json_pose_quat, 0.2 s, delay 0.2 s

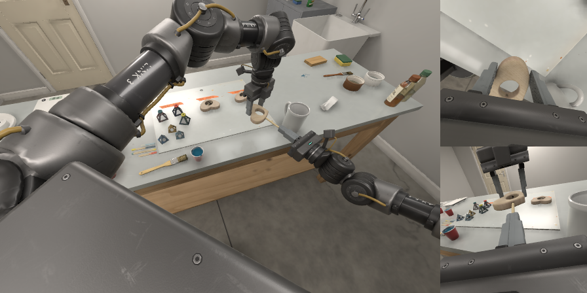R 604 25 119, 42 91 -1, 91 -42 0, 0. L 664 154 122, 1 1 -100, 91 -42 0, 56. Camera 117 33 588, 54 27 -80, 45 -89 0
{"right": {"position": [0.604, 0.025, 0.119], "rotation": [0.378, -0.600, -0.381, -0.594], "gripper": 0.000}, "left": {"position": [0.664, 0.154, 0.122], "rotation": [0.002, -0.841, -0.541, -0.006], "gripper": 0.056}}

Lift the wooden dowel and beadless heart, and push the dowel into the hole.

{"right": {"position": [0.610, 0.039, 0.118], "rotation": [0.381, -0.596, -0.378, -0.597]}, "left": {"position": [0.663, 0.154, 0.122], "gripper": 0.046}}
